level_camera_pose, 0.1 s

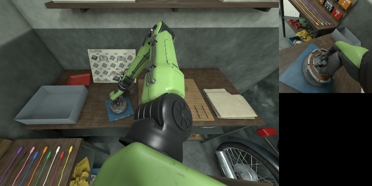R -162 598 372, 0 100 -1, -93 0 -38, 24, tips 15 20 125, 15 75 126, 6 44 74, -10 40 66. Base. Head -66 52. Camera 671, 0 79 61, 100 0 0
R459649343500600499407500462024t500500500i500500500m500500500r500500500 B500500500 E500500

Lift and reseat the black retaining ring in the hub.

R459649343500600499407500462023t500502500i500496500
